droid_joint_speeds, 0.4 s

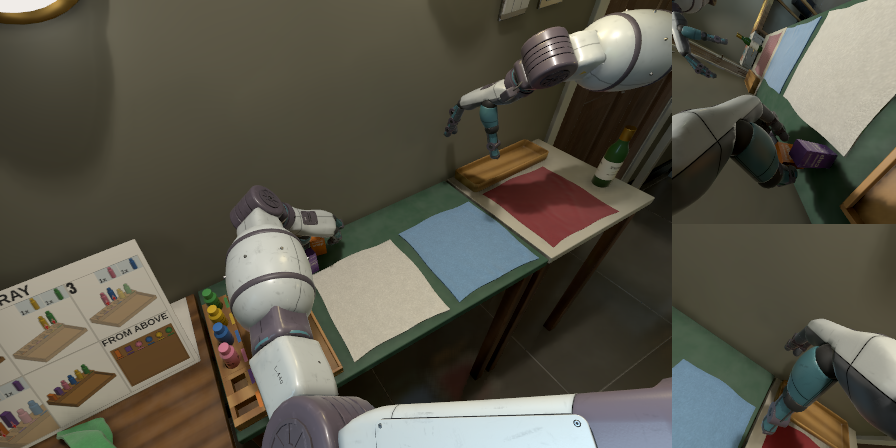R joints 75 63 -63 127 -141 81 -111, 631 -252 217, 0 0 -100, 99 -14 0, 119, tips 21 -14 152, 30 130 154, 6 130 155. L joints 64 34 -44 76 90 -74 -105, 780 163 53, 38 -19 -91, 44 90 0, 47, tips 21 -22 153, 30 -90 155, 6 -89 155. Torso joints 496. Base. Camera 244 478 718, 58 -41 -70, -65 -75 -10

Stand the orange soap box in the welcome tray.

[0.00, 0.00, 0.00, 0.00, 0.00, 0.00, 0.00, 0.00, 0.000, 0.000, 0.000, 0.000, 0.000, 0.000, 0.000, 0.000, 0.000, 0.00, 0.00, 0.00, 0.00, 0.00, 0.00, 0.00, 0.81, 0.000, -0.014, 0.000, 0.000, 0.019, 0.000, 0.000, 0.015, 0.000, 0.000, 0.000, 0.000, 0.000]
